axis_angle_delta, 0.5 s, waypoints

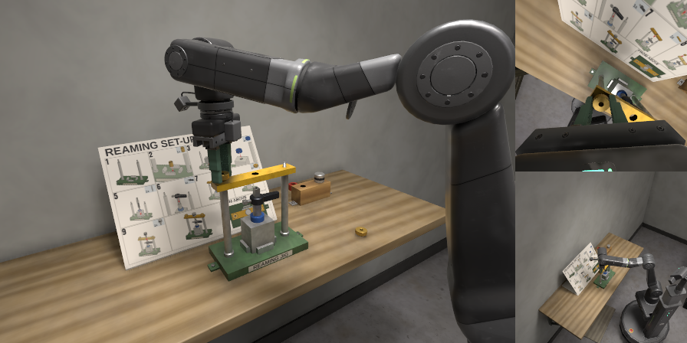R 224 503 225, 0 1 -100, 99 -15 0, 29. Base. Camera -289 275 435, 90 26 -35, 26 -96 -4

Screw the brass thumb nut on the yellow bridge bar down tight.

position: -0.1 -0.1 -0.1; rotation: -0.01 0.01 -1.00 63.6; gripper: 0.0
base: 0.0 0.0 0.0
